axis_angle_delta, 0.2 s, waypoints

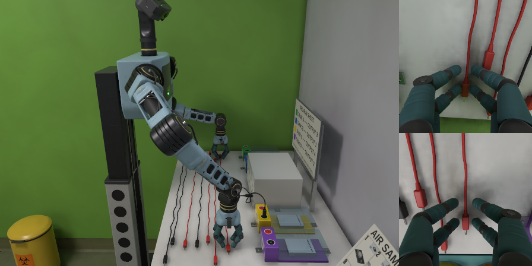R 358 -343 21, 0 0 -100, 100 3 0, 20, tips 19 -18 131, 19 18 131, -19 18 131, -19 -18 131. L 339 395 20, 0 1 -100, -99 -10 0, 13, tips 19 15 131, 19 -14 131, -19 -14 131, -19 14 131. Base. Camera 323 -1250 763, -6 94 -34, 100 5 -2

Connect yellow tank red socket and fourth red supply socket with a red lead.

right position: 0.0 0.1 -0.6; rotation: -0.27 -0.93 0.24 0.1; gripper: 2.0; index: 0.0 0.0 0.1; middle: 0.0 -0.1 0.0; ring: 0.0 0.0 0.0
left position: 0.0 0.0 -0.6; rotation: 0.23 -0.96 0.18 0.1; gripper: 1.5; thumb: 0.0 0.1 0.0; index: 0.0 -0.2 0.1; middle: 0.0 -0.2 0.1; ring: 0.0 0.2 0.1
base: 0.0 0.0 0.0
